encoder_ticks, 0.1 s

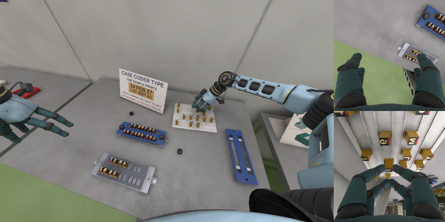R joints 94 59 -106 85 -62 59 34, 552 -257 74, 16 46 -87, -95 32 0, 10, tips 19 -14 130, 19 12 130, -19 5 130, -19 -5 130. L joints 122 80 -100 117 -75 106 -51, 382 340 236, 0 0 -100, 0 -100 0, 112, tips 19 66 131, 19 -66 131, -19 -66 131, -19 66 131. Torso joints 702. Base. Camera 132 -13 540, 66 -11 -74, -17 -99 0
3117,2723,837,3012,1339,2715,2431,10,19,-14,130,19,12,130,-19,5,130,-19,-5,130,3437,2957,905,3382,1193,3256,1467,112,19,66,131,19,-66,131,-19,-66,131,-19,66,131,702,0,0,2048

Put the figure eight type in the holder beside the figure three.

3150,2743,825,3146,1279,2682,2564,0,19,-1,125,19,-7,120,-19,-14,118,-19,15,119,3437,2958,905,3382,1193,3256,1467,112,19,66,131,19,-66,131,-19,-66,131,-19,66,131,702,0,0,2048
